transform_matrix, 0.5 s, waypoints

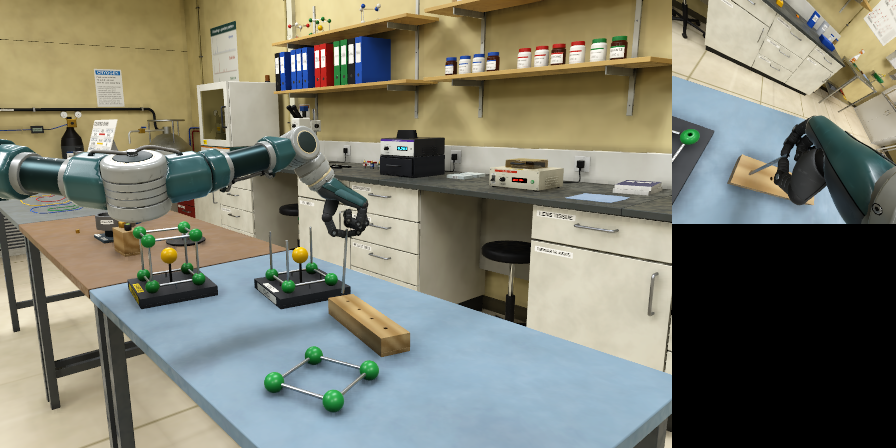R 712 -387 170, 1 0 -100, 94 -34 0, 0, tips 18 37 106, 20 53 107, 7 44 65, -10 41 58, -21 41 53. Base. Camera 102 -1274 421, 54 82 -20, 83 -55 -2
matrix: 0.336 0.942 0.005 0.712 0.942 -0.336 0.003 -0.387 0.004 0.004 -1.000 0.170; gripper: 0.000; thumb: 0.018 0.037 0.106; index: 0.020 0.053 0.107; middle: 0.007 0.044 0.065; ring: -0.010 0.041 0.058; little: -0.021 0.041 0.053
base: 0.000 0.000 0.000

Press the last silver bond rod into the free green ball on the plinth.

matrix: 0.302 0.952 0.042 0.738 0.953 -0.302 -0.012 -0.301 0.001 0.044 -0.999 0.211; thumb: 0.019 0.042 0.104; index: 0.020 0.049 0.105; middle: 0.007 0.045 0.062; ring: -0.010 0.041 0.057; little: -0.021 0.041 0.051
